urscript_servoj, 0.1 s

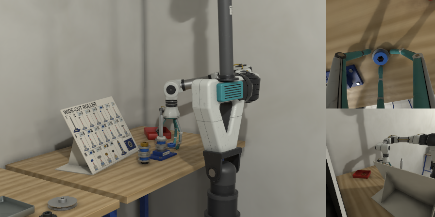R joints 98 58 -104 98 -89 80 -14, 519 -266 12, 0 0 -100, -59 -81 0, 65, tips 0 -39 199, 33 20 199, -34 20 199. Torso joints 320. Base. Camera -1041 1406 606, 69 -71 -17, -72 -70 0
servoj([1.7078, 1.0059, -1.8123, 1.7065, -1.5599, 1.3963, -0.2454])
rq_move(160)
set_thumb([0.000, -0.039, 0.199])
set_index([0.033, 0.020, 0.199])
set_middle([-0.034, 0.020, 0.199])
set_torso([0.320])
set_base([0.000, 0.000, 0.0000])

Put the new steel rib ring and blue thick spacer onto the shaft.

servoj([1.7054, 1.0065, -1.8135, 1.7071, -1.5624, 1.3917, -0.2456])
rq_move(174)
set_thumb([0.000, -0.034, 0.199])
set_index([0.029, 0.017, 0.199])
set_middle([-0.030, 0.018, 0.199])
set_base([0.000, 0.000, -0.0001])
